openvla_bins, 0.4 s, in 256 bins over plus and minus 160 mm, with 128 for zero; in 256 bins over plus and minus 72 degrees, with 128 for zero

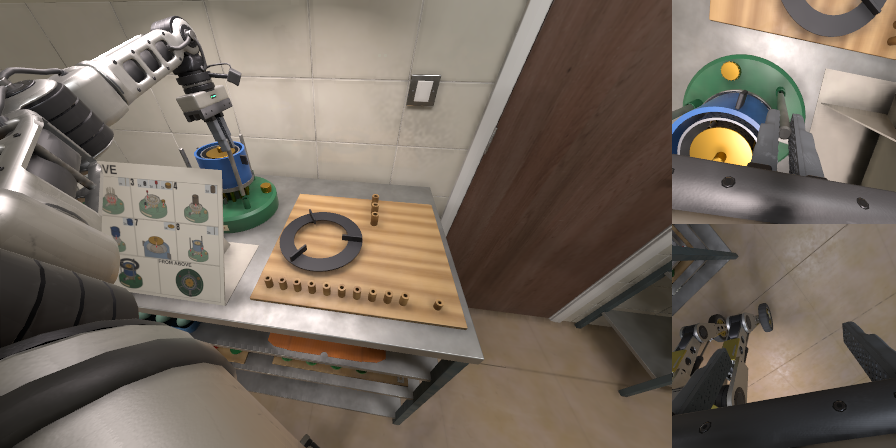R 432 275 88, 0 75 66, 84 36 -41, 110. L -276 -200 566, 17 76 62, -18 65 -74, 11. Base. Head 33 41. Camera 479, 0 -75 -66

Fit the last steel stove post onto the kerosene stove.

128 128 128 128 128 128 255 129 134 133 128 128 128 14 128 128 128 128 128
